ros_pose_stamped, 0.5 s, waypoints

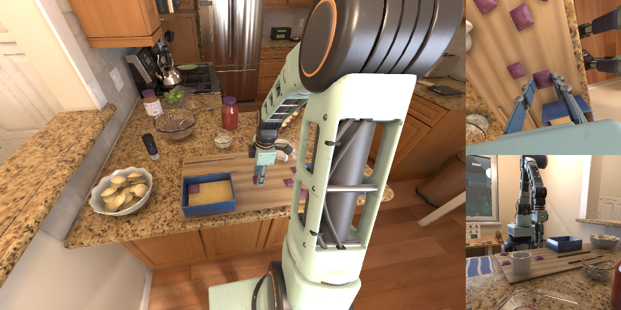R 438 -55 999, 3 0 -100, -100 8 -3, 42. Base. Camera 2 121 1553, 72 -12 -68, -16 -99 0
pose: {position: {x: 0.4376, y: -0.0552, z: 0.9987}, orientation: {x: -0.678, y: 0.735, z: -0.008, w: 0.011}}
gripper: {position: 0.0418}
base: {forward: 0.0000, left: 0.0000, turn_left: 0.000}

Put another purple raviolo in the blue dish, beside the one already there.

pose: {position: {x: 0.4264, y: 0.1017, z: 1.0537}, orientation: {x: -0.694, y: 0.715, z: -0.063, w: 0.065}}
gripper: {position: 0.0400}
base: {forward: 0.0000, left: -0.0001, turn_left: 0.000}
